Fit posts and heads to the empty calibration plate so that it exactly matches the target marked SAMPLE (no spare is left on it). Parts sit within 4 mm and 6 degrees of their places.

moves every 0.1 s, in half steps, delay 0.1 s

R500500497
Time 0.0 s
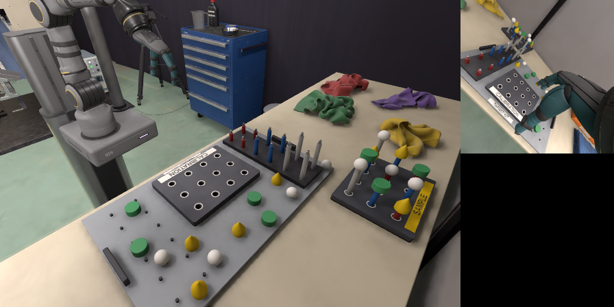C538 R457558408500600500578500437081t513490603i518589604m503590605e367525458

B503501499
B512505496
B525510493
B539516490
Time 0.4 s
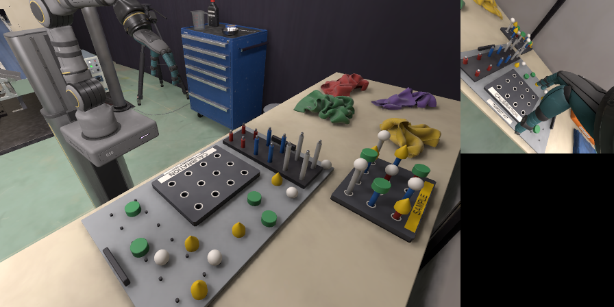C538 R459558406500600500577499436081t513490603i518589604m503590605e369525458

B549520487
B557523484
B561524482
B564525482
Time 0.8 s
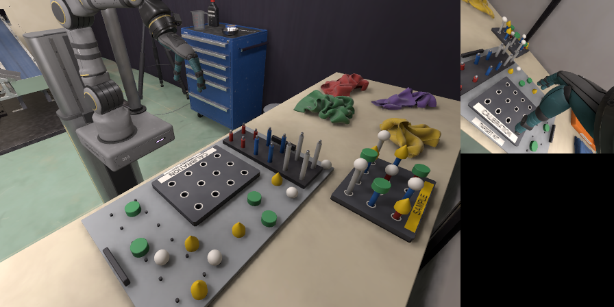C538 R475558398500600500575500434081t513490603i518589604m503590605e387525452

B562524482
B558523484
B551520486
B541517488
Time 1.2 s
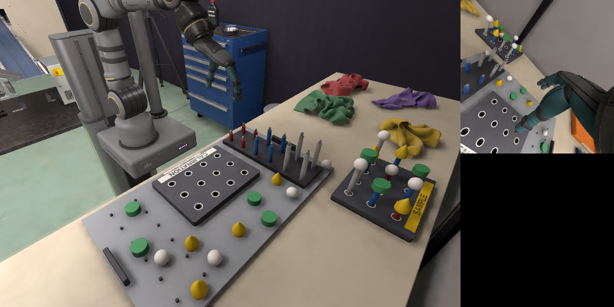C538 R500558382500600500571500430081t513490603i518589604m503590605e411525442

R497498500 B529512491
B516506495
hold
hold
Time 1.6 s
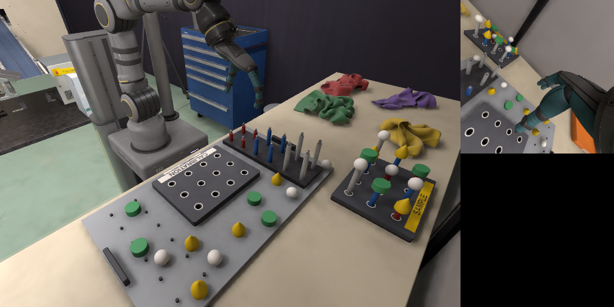C538 R509558376500600500570500428081t513490603i518589604m503590605e424525436

hold
hold
hold
hold
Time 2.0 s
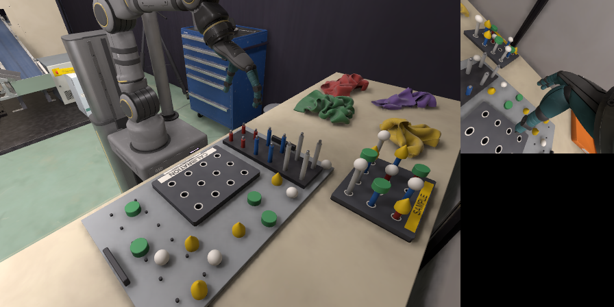C538 R508558376500600500570500428081t513490603i518589604m503590605e424525436

hold
hold
Ri501500500
Rm501500500
Ri502500500m502500500
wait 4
R500502500i500499500
R501510514t500506501i500491501m500494500
R503522532500498500500t500511501i500486501m500488500
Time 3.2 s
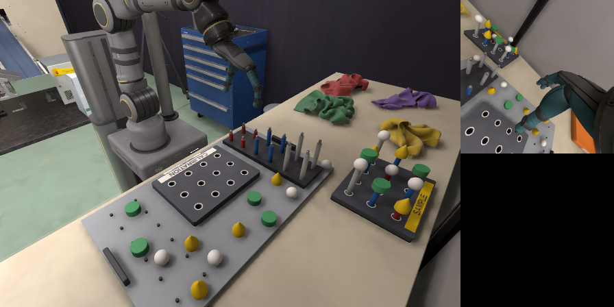C538 R508558376500600500570500428081t513490603i520587605m505589605e424525436

R506538559500496500500t500512501i500487500m500488500
R508552583500494500500t500512500i500488500m500488500
R509564600500494500500t500511500i500488500m500488500
R510570609500492500500t500512500i500488500m500488500
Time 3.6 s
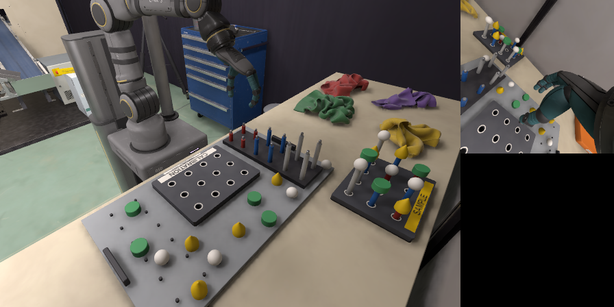C538 R509564385500600500571500430055t513505605i520570605m505574605e421525439

R510574611t500512500i500495500m500488500
R510574611501492501500t500510500i500495500m500495500
R508574607t500503500m500495500
R508570599501494501500t500503500
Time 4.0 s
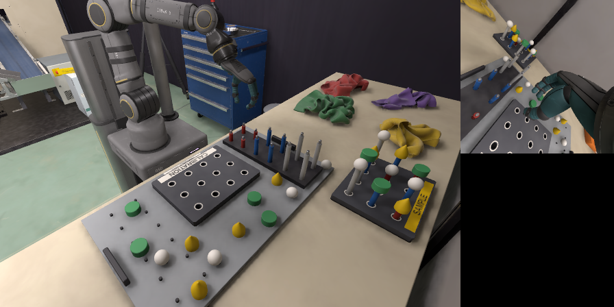C538 R511576403500600499574499433031t513518605i520561605m505562605e416526444

R505560578t500503499i500498499m500497499
R504548555501496499500t500502500i500499500m500499500
R503530530
hold
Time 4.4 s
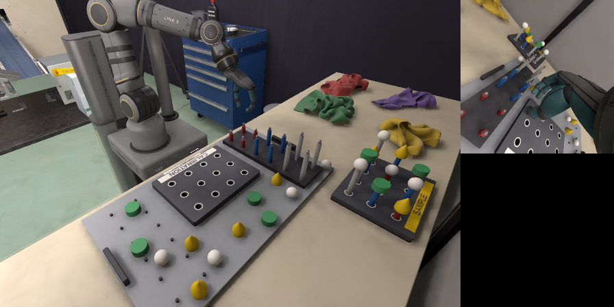C538 R513585415500600500575500434027t513520604i520559605m505559605e415527446

hold
R500502500
hold
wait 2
R500498497
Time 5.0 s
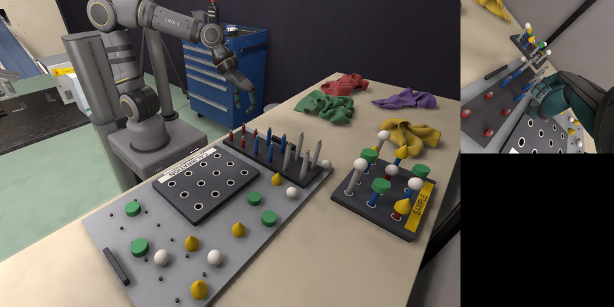C538 R513587417500600500576500435027t513520605i520559605m505559605e415527446

hold
R501498496
R500498494
R500498494
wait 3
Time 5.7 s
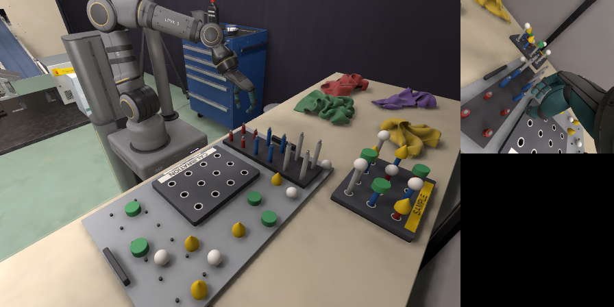C538 R513586416500600500576500435027t513520605i520559605m505559605e415527446

R500504497
R500514497e501516499
R500532497e501534499
R501552499e501550499
R501566499e503556500
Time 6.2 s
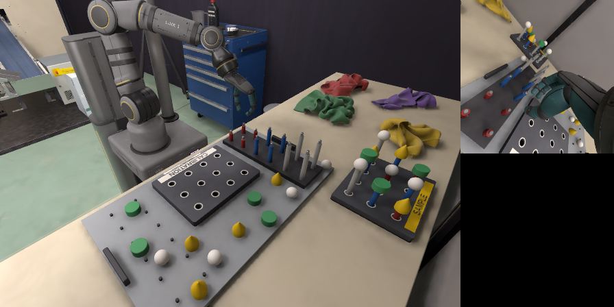C538 R513589416500600500576500435027t513520605i520559605m505559605e415528446

R501568499e503556500
R500562497e503556500
R500558497e500556500
R500556497e500556500
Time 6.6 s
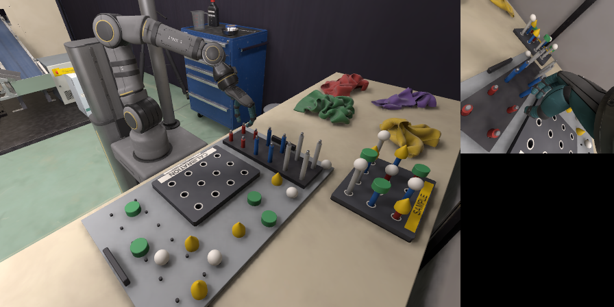C538 R513599416500600500576500435027t513520605i520559605m505559605e415537446

R500554497e500556500
R500544497e499556501
R500530497e497546500
hold
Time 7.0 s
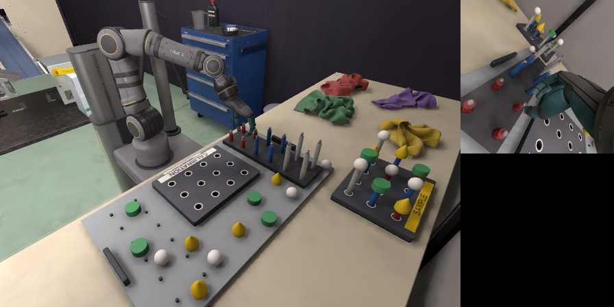C538 R513608416500600500576500435027t513520605i520559605m505559605e415546446

hold
hold
hold
R499518501
R497534503500498503500t500502500i500498500m500498500
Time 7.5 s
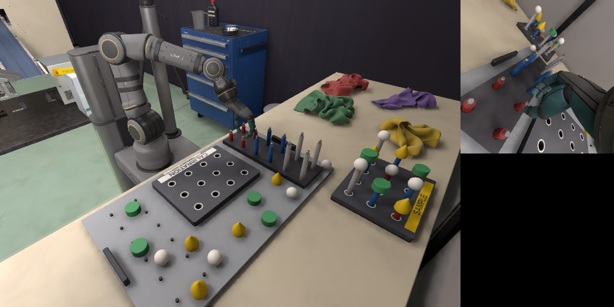C538 R513609416500600500576500435027t513520605i520559605m505559605e415549446

R497548503t500505499m500498499
R500550500t500502500i500498500m500498500
R500542500500500500500t500505500i500495500m500495500
R500528497i500495500
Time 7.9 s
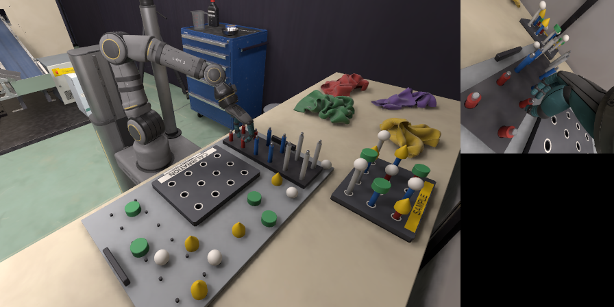C538 R512615417499600500576501435022t513523604i520557605m505558605e416549446

R500516497t500504500i500495500m500495500
Rt500504500i500495500m500495500
Rt500504500i500495500m500495500
Rt500505500i500494500m500495500
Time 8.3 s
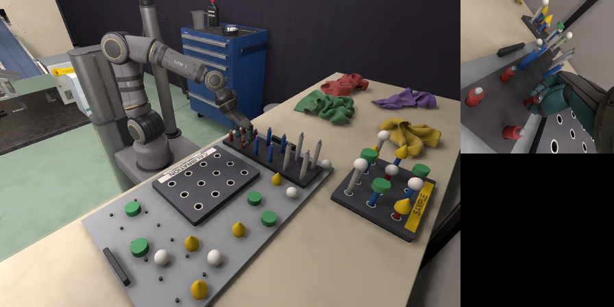C538 R513618417500600500576500435012t513527605i520551606m505552605e417549446

Rt500500499i500499500m500495500
Rt500504499i499498499m500499499
Rt501507497i499497498m500499498
Rt500507498m500500499
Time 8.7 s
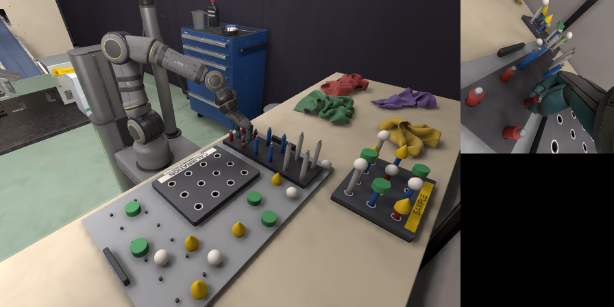C538 R513618417500600500576500435009t513527605i520549606m505548606e417549446

hold
Rt500504499m500498499
hold
hold
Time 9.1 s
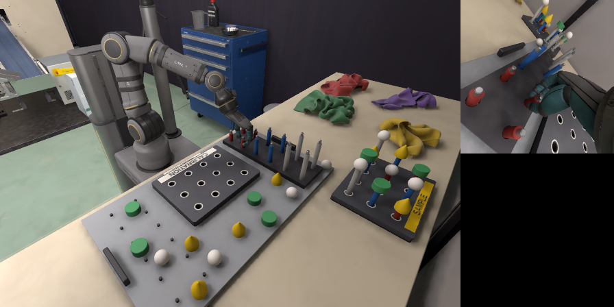C538 R513619417500600500576500435008t513529604i520549605m505549605e417549446

hold
R499500499
Rt501505499
R500502500
hold
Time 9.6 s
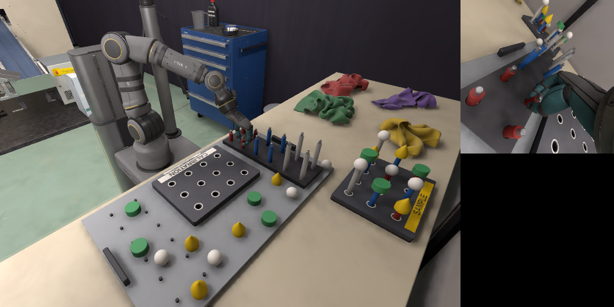C538 R512619417500600500576500435008t513528604i520549605m505549605e417549446

hold
R500500497
hold
hold
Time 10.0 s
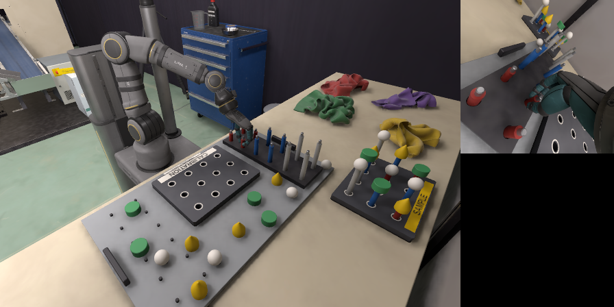C538 R512619417500600500576500435008t513528604i520549605m505549605e417549446

R500484497t501506498
R498466496
R489444482
R477434463500502500500
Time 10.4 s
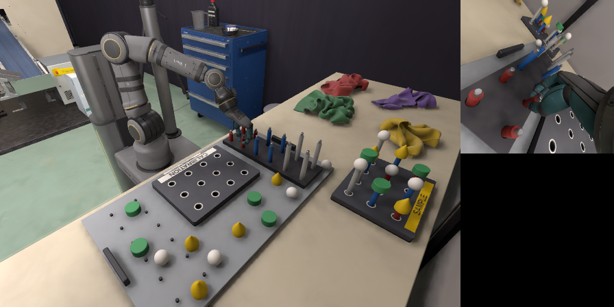C538 R512616417499600500576500435008t513529604i520549605m505549605e417549446

R456442430500504500500
R437458405500506500500
R424480385500506500500
R417494377500506500500
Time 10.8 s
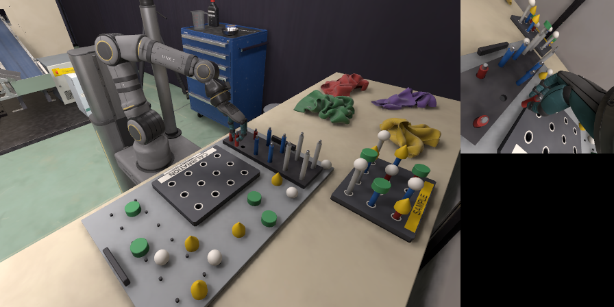C538 R505607407500600500575500434007t513529604i520549605m505549605e411550447

R415504374500506500500
R416508372500508500500
R417510377
R422514383499508501500
